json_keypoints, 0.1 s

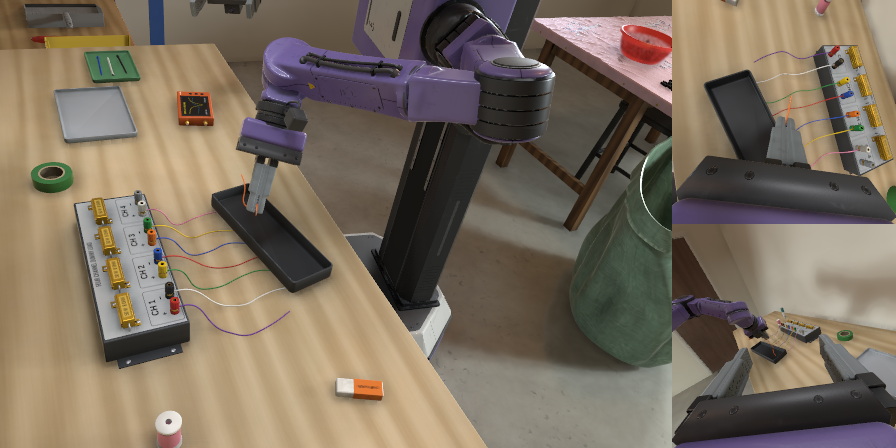R 445 -47 225, 32 94 -7, 93 -33 -15, 94. L 446 375 86, 27 52 -81, 96 -23 18, 1. Camera 605 1040 630, -32 -71 -63, -95 28 16
{"right": {"points": [406.7, -159.9, 233.5, 392.1, -27.9, 233.4, 498.5, -65.4, 216.7]}, "left": {"points": [412.8, 312.8, 183.1, 455.7, 373.0, 88.0, 435.9, 377.7, 84.3]}}

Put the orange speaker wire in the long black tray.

{"right": {"points": [406.7, -159.9, 233.4, 392.2, -27.9, 233.4, 498.5, -65.4, 216.7]}, "left": {"points": [396.4, 327.4, 181.4, 429.9, 395.2, 87.5, 407.9, 395.3, 82.5]}}
